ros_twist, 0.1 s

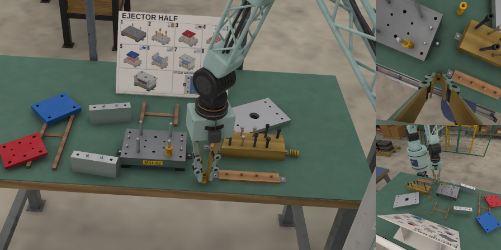R 442 491 38, 0 0 -100, 26 -97 0, 19. Base. Camera -619 559 1069, 78 -1 -63, 3 -100 5

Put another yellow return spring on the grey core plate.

twist: {linear: {x: 0.005, y: 0.009, z: 0.106}, angular: {x: 0.00, y: 0.00, z: 0.00}}
gripper: {position: 0.014}
cmd_vel: {linear: {x: 0.000, y: 0.000}, angular: {z: 0.00}}
